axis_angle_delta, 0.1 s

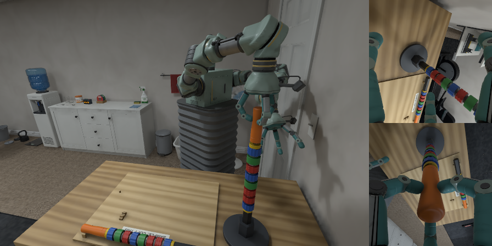R 583 -409 468, 0 -1 -100, -25 -97 1, 23, tips 0 -20 132, 17 9 133, -17 9 132. L 583 -202 296, 52 -36 -78, 84 2 55, 142, tips 0 82 147, 71 -41 147, -71 -41 147. Base. Camera 841 -910 671, -72 60 -35, 65 76 -4

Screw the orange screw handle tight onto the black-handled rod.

right position: 0.0 0.0 0.1; rotation: 0.00 0.00 -1.00 29.5; gripper: 0.8; thumb: 0.0 0.6 -0.4; index: -1.1 -0.6 -0.7; middle: 1.0 -0.5 -0.6
left position: 0.0 0.0 0.0; middle: 0.0 0.0 0.0
base: 0.0 0.0 0.0
